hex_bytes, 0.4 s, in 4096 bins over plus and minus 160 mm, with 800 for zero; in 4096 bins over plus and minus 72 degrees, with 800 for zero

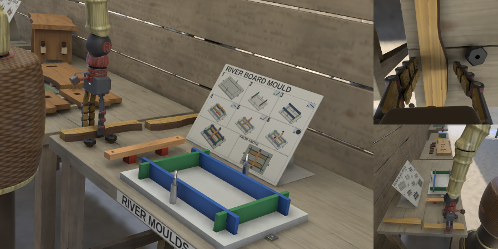R -253 589 1623, 0 100 -1, 63 0 -78, 70. Base. Camera 1464, 3 32 95, 99 -10 0

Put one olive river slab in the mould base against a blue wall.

7FD7FE861800800800959800800800
